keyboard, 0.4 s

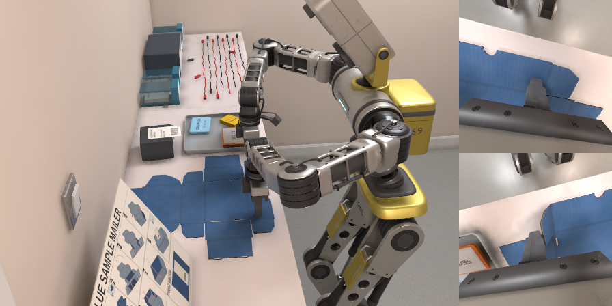R 33 886 1433, 0 100 -4, 6 -4 -100, 0. L 46 928 1198, -1 100 -1, 6 -1 -100, 0. Base. Camera 1823, -2 52 85, 100 4 0

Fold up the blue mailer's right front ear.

R> d4 f9 s55 k11 l1 B 0 0 0.1
